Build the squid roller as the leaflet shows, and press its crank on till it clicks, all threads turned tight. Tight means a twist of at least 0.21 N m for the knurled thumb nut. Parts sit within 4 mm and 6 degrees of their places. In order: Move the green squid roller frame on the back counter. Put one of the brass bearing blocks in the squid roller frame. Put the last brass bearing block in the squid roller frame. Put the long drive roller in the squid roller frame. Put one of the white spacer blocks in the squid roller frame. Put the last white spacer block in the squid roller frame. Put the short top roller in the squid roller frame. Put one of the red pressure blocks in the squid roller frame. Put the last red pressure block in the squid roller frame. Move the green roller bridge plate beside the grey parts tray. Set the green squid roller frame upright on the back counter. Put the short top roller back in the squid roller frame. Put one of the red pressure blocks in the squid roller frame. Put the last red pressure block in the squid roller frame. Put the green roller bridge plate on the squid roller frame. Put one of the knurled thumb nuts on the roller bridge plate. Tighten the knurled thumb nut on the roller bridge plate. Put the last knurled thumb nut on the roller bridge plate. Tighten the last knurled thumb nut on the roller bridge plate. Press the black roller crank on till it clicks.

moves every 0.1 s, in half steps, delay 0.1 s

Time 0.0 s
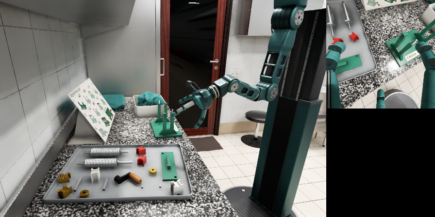C520 R524584466437572530563524574148t500416653i573542653m427542653e628563491

hold
Rt500508503i497498502m503498502
Rt500538510i483490507m517490507
Rt500571507i464479510m536479510
Rt500593489i453473508m547473508
Rt500581475i457475503m543475503
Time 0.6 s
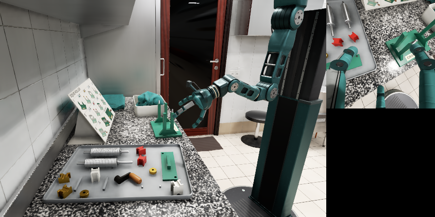C520 R524584466437572530563524574124t500438660i565537657m435537657e628563491

Rt500548477i473484499m527484499
Rt500519488i493496500m507496500
Rt500506496i499500499m501500499
Rt500494504i496498492m504498492
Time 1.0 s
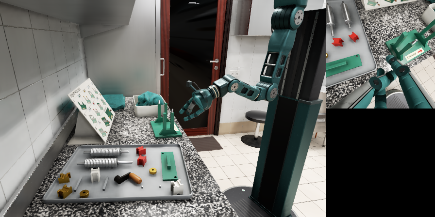C520 R524584466437572530563524574033t500530639i519511662m481511662e628563491

Rt500483510i492496473m508496473
Rt500472514i498499456m502499456
Rt500479509i504502460m496502460
hold
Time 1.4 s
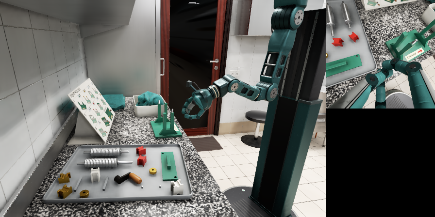C520 R524584466437572530563524574016t500521644i512507640m488507640e628563491

Rt500492503i503502492m497502492
Rt500494501i502501496m498501496
Rt500496501
R498506492500498498500
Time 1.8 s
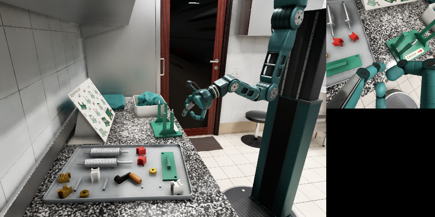C520 R524584466437572530563524574012t500503652i517510615m483510615e628563491

R497514482498492496500
R494520470496488494500
R492524464496486492500
R492528456494482492500
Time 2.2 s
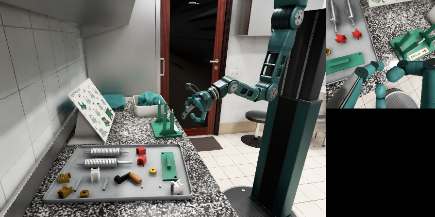C520 R523587462437574526560524577010t500500653i517510612m483510612e627563490

R491532450491480490500
R493538438489478489500
R492540426485474489500
R494544416481472487500
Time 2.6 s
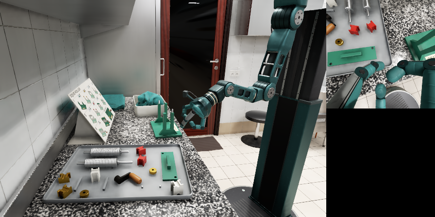C520 R521594451440579513550524583010t500500653i517510612m483510612e623562488

R491544410475470487500
R491540412471474489500
R492534420471480489500
R493530434476486491500
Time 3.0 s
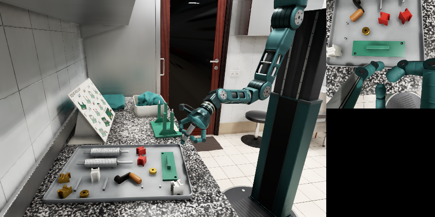C520 R520603431447584487535535587010t500500653i517510612m483510612e615559484

R494530452478492493500
R494532470484496495500
R495534484490500497500
R498524492494500498500
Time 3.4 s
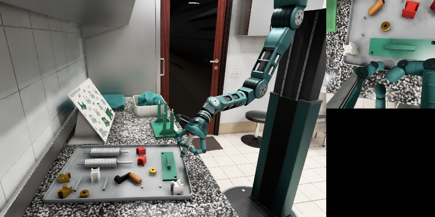C520 R518610420453584471531546583010t500500653i517510612m483510612e608556481

R500512498
hold
hold
R500502500
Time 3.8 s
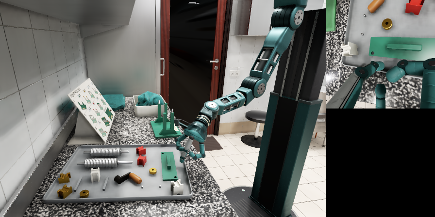C520 R518614419454583469532548582010t500500653i517510612m483510612e606555480

R500518498
R500536498
R502542500
R502538500
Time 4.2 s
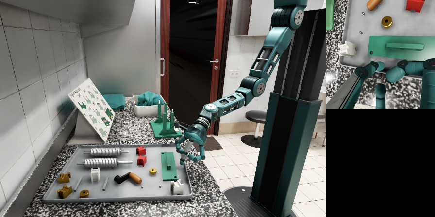C520 R518618419454583469532548582010t500500653i517510612m483510612e605554479

R500528502
R502518502
R510508499
R518504499
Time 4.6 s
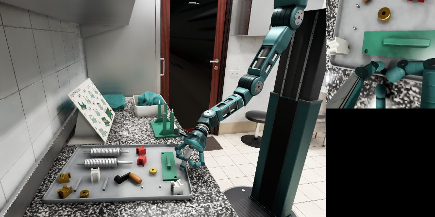C520 R518624419454583469532548582010t500500653i517510612m483510612e602552477

R524502499
R528500497
R534502496
R542502494t500504498
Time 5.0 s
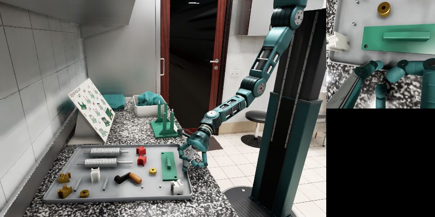C520 R521624419453583470532548582012t500497654i517510612m483510612e606555479

R548502490
R552502489t500507496
R550502491t500507496
R546502494t500508495
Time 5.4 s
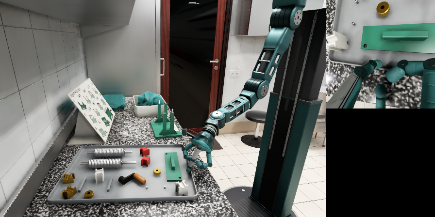C520 R526624418453583470532548581013t500495655i517510612m483510612e612557480

R542502496t500509495
R542502498t500509494
R544502498t500509494
R546500496t500510494
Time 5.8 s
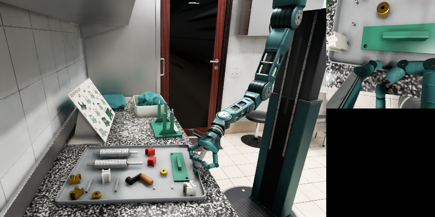C520 R532624418453583469532548581012t500497654i517510612m483510612e618560482

R548500496t500510494
R546500496
R544500496
R540500496
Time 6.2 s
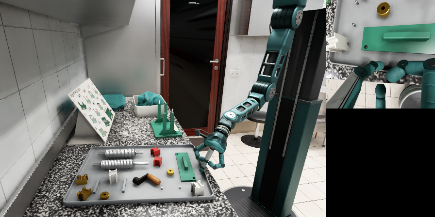C520 R539625417453583469532548582010t500500652i517510612m483510612e623561485

R532500496t500508495
hold
hold
hold
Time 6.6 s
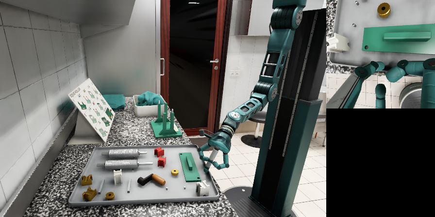C520 R542624417453583469532548582010t500501652i517510612m483510612e626562486

R504500500
R492498500t500507496
R486492501
R482484503500500502500t500504498
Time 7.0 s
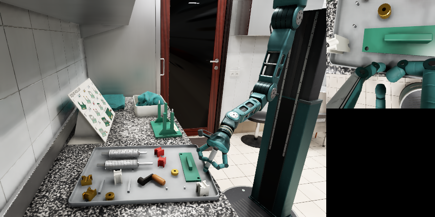C520 R541624417454583469532548582013t500505650i517510612m483510612e624562485

R486472501t500499500
R494462500498500500500t500495503
R498458502t500494504
R500458502t500495503
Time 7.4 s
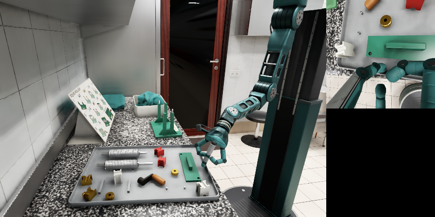C520 R539618417453583468531549581013t500504650i517510612m483510612e624562486

R500474500
hold
R500500498
hold
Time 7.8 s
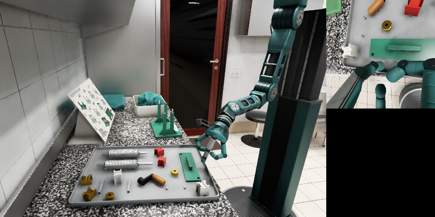C520 R539613417453582468531549581010t500500652i517510612m483510612e625562486

hold
hold
hold
hold
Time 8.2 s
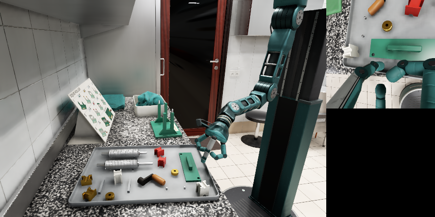C520 R539613417453582468531549581010t500500652i517510612m483510612e625562486

hold
hold
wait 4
R494492502504496504500
R486484507510490507500
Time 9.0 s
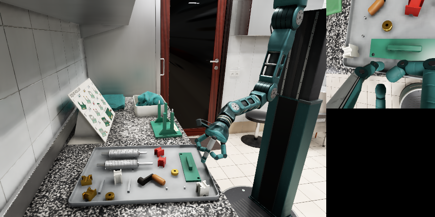C520 R539613417453582468531549582010t500500652i517510612m483510612e625562486

R480478509513488511500
R476474509513486513500
R471466514517482517500
R467462516521478521500
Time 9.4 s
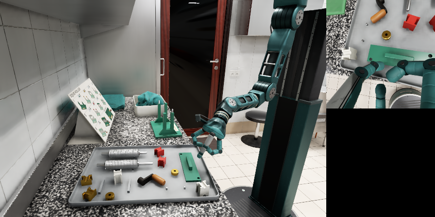C520 R534608419449581471518543588010t500500652i517510612m483510612e623562486

R463454522525472525500
R459444528529468527500
R456438534532466530500
R456436538534464532500
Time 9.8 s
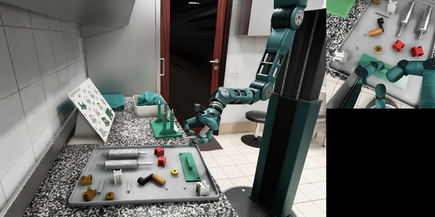C520 R527598424441576475495528596010t500500652i517510612m483510612e619561486

R458434540536464532500
R464436544536464532500
R470438546536464528500
R476442545533466526500
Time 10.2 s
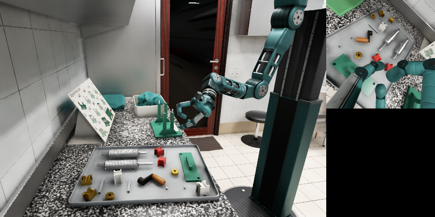C520 R517583434429566475462494592010t500500652i517510612m483510612e613559486

R482450541529470523500
R488460535525474517500
R492468530521478513500
R495474526517482511500
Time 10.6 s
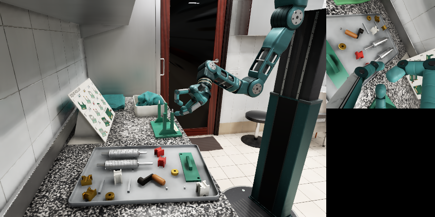C520 R513572442425559472446469578010t500500652i517510612m483510612e607557488

R497478522515486509500
R499484516512488507500
R499492510
hold
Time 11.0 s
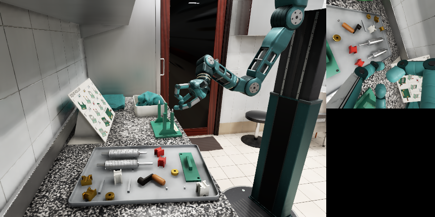C520 R513568447424557470441457568010t500500652i517510612m483510612e605556489

hold
R500500498
hold
hold
B500500495
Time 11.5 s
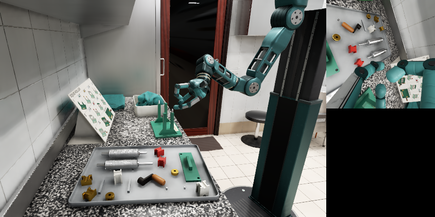C520 R513568447424557470441457569010t500500652i517510612m483510612e605556489

B500500482
R500500502 B500500464
B500500448
R498500504 B500500439
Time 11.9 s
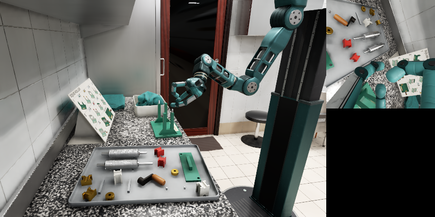C520 R510568454422557474445457572010t500500652i517510612m483510612e604556492

B500500438
B500500444
B500500455
B500500472
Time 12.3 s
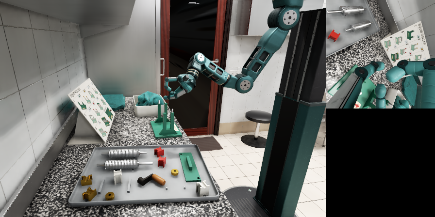C520 R503568486419558490460458581010t500500652i517510612m483510612e602556502

B502500489
R502500496 B510500500
R500500496 B523500502
B538500501
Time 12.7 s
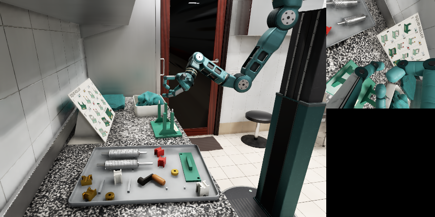C520 R501567490418557492463457582010t500500652i517510612m483510612e601556505

B549500500
B556500500
B559500500
B558500500
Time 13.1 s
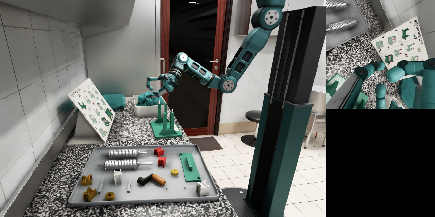C520 R478568486419558493462458582010t500500652i517510612m483510612e581556502

B552500500
B542500500
B530500500
B515500500
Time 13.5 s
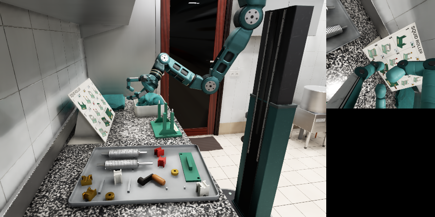C520 R456568483419558493462458582010t500500652i517510612m483510612e559556498

hold
hold
hold
hold
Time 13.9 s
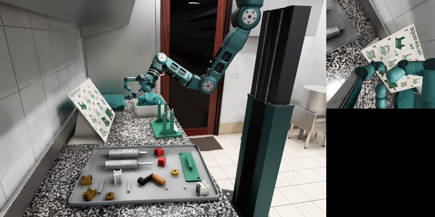C520 R456567483418557493463458582010t500500652i517510612m483510612e555556498

hold
hold
hold
hold
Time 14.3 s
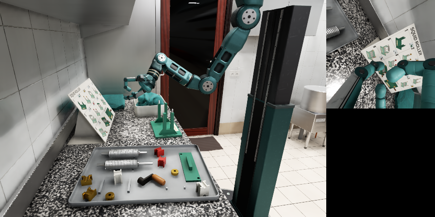C520 R455568483419558493462458582010t500500652i517510612m483510612e555556498

R504496502
R498492504504496506500
R492484506509492512500
R489478511513488513500
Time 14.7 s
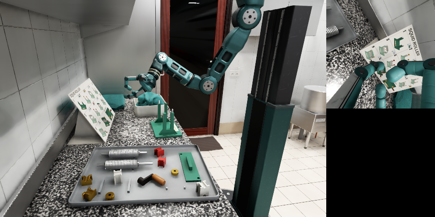C520 R455566483417555492462455581010t500500652i517510612m483510612e555556498

R491472513517486517500
R491464515521482523500
R491458516523478527500
R493450518530474530500
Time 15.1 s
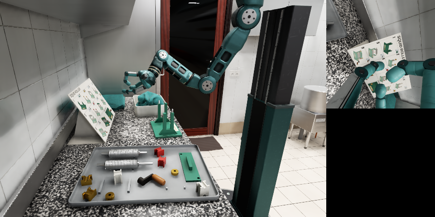C520 R453559486411544488461439569010t500500652i517510612m483510612e555555499

R493444520538470534500
R497444520542468534500
R503446518542468534500
R511450515544468532500
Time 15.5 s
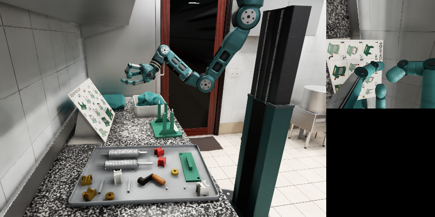C520 R452547490406526477467414539010t500500652i517510612m483510612e554555501

R515452513546466530500
R519458513548466528500
R521464513549466525500
R525472515549466523500
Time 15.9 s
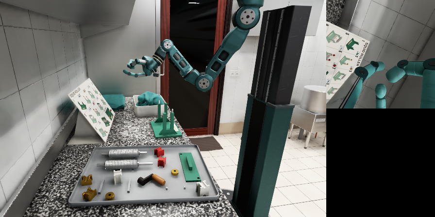C520 R455537493410517461482402500010t500500652i517510612m483510612e553554504

R529476517549466521500
R533482518551468519500
R535488518553468517500
R539496522553468515500
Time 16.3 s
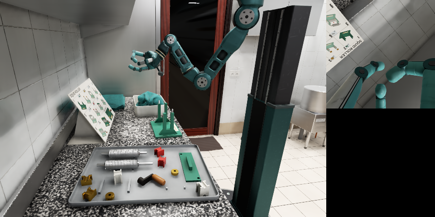C520 R462533496418521446502408461010t500500652i517510612m483510612e552553507

R539502526553468511500
R538514528550470505500
R536526528546472502500
R533546526540476498500
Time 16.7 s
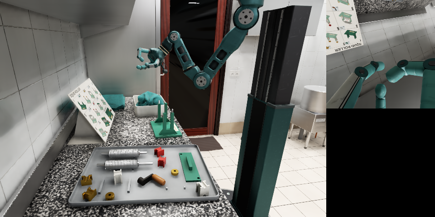C520 R471535502430539440520430432010t500500652i517510612m483510612e552553510

R531564524534478494500
R531584520525482489500
R531598518519484485500
R533606514515486483500
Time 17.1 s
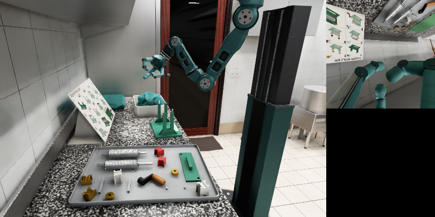C520 R478551507442556441528445421010t500500652i517510612m483510612e557555510

R535610512513488481500
R540612508511488481500
R546612506511486481500
R552608503509486482500
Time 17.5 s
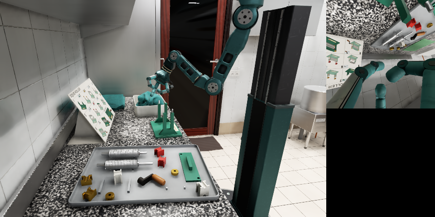C520 R485572509455567441529448419010t500500652i517510612m483510612e567560506

R556604501509488482500
R556596499509488484500
R552590497507488486500
R544580498505490490500
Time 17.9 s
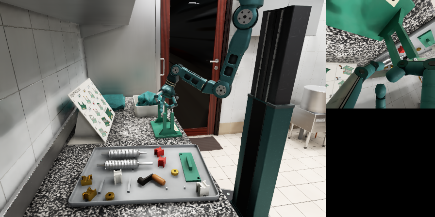C520 R499597509472577442531450419010t500500652i517510612m483510612e577563502

R536570496504492492500
R526558497504494494500
R516546497
R508526498
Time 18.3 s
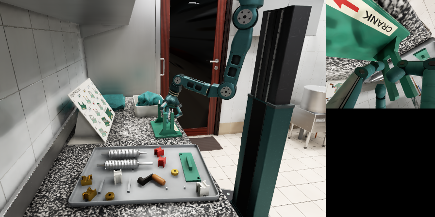C520 R506611509480579442532450420010t500500652i517510612m483510612e583564500

hold
R500500500
R500500500500500498500
hold
hold
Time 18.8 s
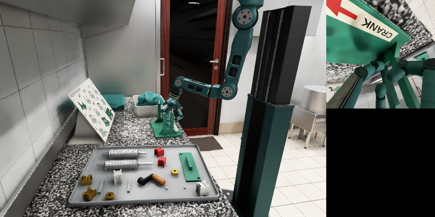C520 R507614508481579443532450420010t500500652i517510612m483510612e584564499

R498512494
R495524488
R495528486502498502500
R495526486
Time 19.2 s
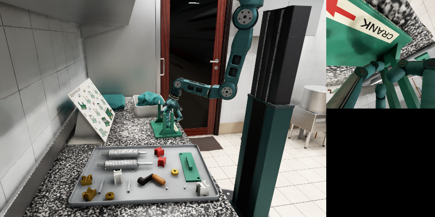C520 R506617507481579442532450420010t500500652i517510612m483510612e583564499

R499520486
R501512486
R501504484
R501502484
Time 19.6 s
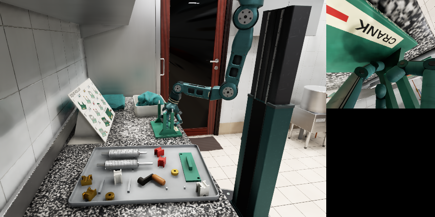C520 R506621504481580443533451420010t500500652i517510612m483510612e584564498

R503500482
R505500478m499501502
R507500472
R508500466502496500500
